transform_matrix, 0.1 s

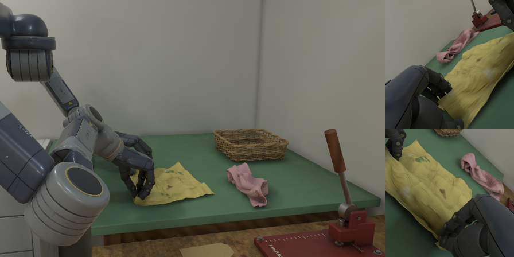R 370 100 29, 6 10 -99, 89 45 10, 0, tips 16 38 125, 22 50 125, 5 48 126, -13 47 122, -27 49 109. L 349 289 26, 43 -10 -90, -88 20 -44, 37, tips 15 -21 124, 21 -73 126, 4 -72 125, -13 -73 122, -28 -74 109. Base. Camera 471 -773 385, 4 98 -21, 100 -4 2
right matrix: -0.460 0.886 0.059 0.370 0.885 0.453 0.105 0.100 0.066 0.101 -0.993 0.029; gripper: 0.000; thumb: 0.016 0.038 0.125; index: 0.022 0.050 0.125; middle: 0.005 0.048 0.126; ring: -0.013 0.047 0.122; little: -0.027 0.049 0.109
left matrix: -0.219 -0.876 0.429 0.349 -0.976 0.196 -0.097 0.289 0.001 -0.440 -0.898 0.026; gripper: 0.037; thumb: 0.015 -0.021 0.124; index: 0.021 -0.073 0.126; middle: 0.004 -0.072 0.125; ring: -0.013 -0.073 0.122; little: -0.028 -0.074 0.109
base: 0.000 0.000 0.000

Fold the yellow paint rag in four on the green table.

right matrix: -0.460 0.886 0.059 0.370 0.885 0.453 0.104 0.100 0.065 0.100 -0.993 0.029; thumb: 0.020 0.078 0.102; index: 0.018 0.028 0.114; middle: 0.005 0.036 0.118; ring: -0.013 0.048 0.122; little: -0.028 0.049 0.110
left matrix: -0.201 -0.912 0.358 0.350 -0.979 0.183 -0.084 0.289 0.011 -0.368 -0.930 0.022; gripper: 0.044; thumb: 0.016 -0.013 0.125; index: 0.022 -0.073 0.125
